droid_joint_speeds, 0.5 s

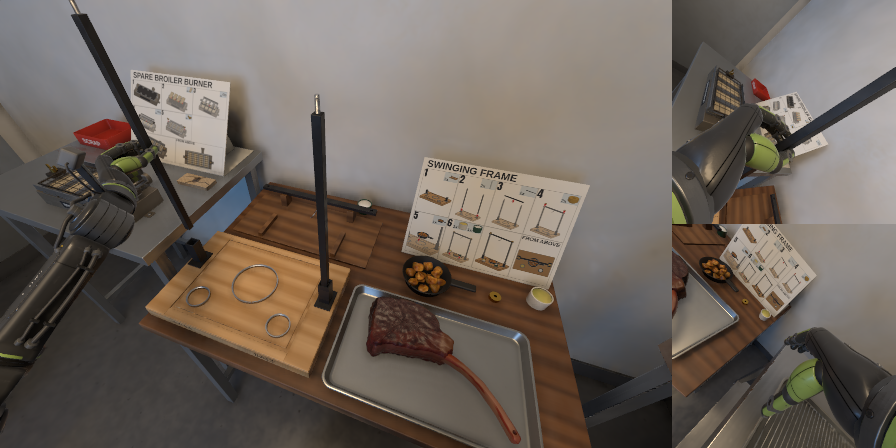R joints 74 139 -86 114 116 -45 -29, 181 -579 1031, 0 0 -100, 100 -9 0, 96, tips 15 -12 123, 21 106 124, 4 106 125, -13 107 122, -28 104 102. L joints 29 48 -18 99 -9 -42 148, 649 399 1139, 94 -35 0, -35 -94 1, 11, tips 15 -34 124, 24 -60 125, 6 -60 125, -10 -43 56, -22 -42 51. Torso joints 457. Base. Head 0 43. Camera 103 -1 1431, 73 0 -68, 0 -100 0

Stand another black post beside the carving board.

[0.00, 0.00, 0.00, 0.00, 0.00, 0.00, 0.00, 0.00, 0.000, 0.000, 0.000, 0.000, 0.000, 0.000, 0.000, 0.000, 0.000, 0.000, 0.000, 0.000, 0.000, 0.000, 0.000, -0.17, -0.15, 0.17, -0.06, -0.11, 0.14, -0.07, 1.00, 0.000, 0.000, 0.000, 0.000, 0.000, 0.000, 0.000, 0.000, 0.000, 0.000, 0.000, 0.000, 0.000, 0.000, 0.000, 0.000, 0.000, 0.000, 0.000, 0.00, 0.00]
